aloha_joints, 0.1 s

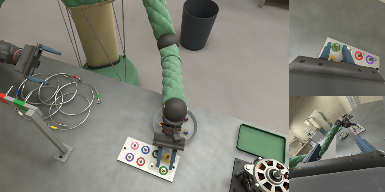R joints -5 50 -2 135 -91 30 -7, 606 -236 228, 60 79 -7, 71 -57 -41, 110. L joints 40 10 -24 77 -149 61 -9, 1032 66 43, 65 -38 -66, -51 -86 0, 36. Torso joints 685. Camera 1227 -76 844, -53 17 -83, 32 95 0
[0.697, 0.167, -0.424, 1.340, -2.601, 1.069, -0.157, 0.33, -0.090, 0.874, -0.035, 2.352, -1.596, 0.522, -0.128, 1.00, 0.685]

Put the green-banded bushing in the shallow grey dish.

[0.705, 0.158, -0.429, 1.308, -2.602, 1.048, -0.164, 0.33, -0.091, 0.874, -0.034, 2.352, -1.597, 0.522, -0.128, 1.00, 0.685]
